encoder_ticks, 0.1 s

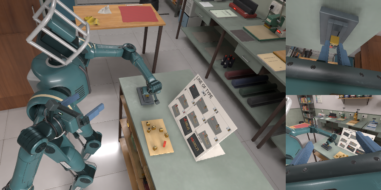R joints -17 66 86 129 -36 71 -21, 232 -291 525, 54 84 -7, 83 -52 22, 110. L joints 78 28 -94 84 -111 113 -20, 474 238 79, -14 55 -82, -97 -26 0, 20. Torso joints 441. Base. Camera 388 -794 1083, 4 71 -71, 100 4 9
1856,2795,3031,3511,1642,2859,1806,110,2937,2369,980,3002,784,3330,1825,20,441,0,0,2048

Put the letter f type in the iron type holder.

1856,2797,3032,3510,1642,2859,1807,110,2955,2368,946,3001,805,3306,1833,0,441,0,0,2048
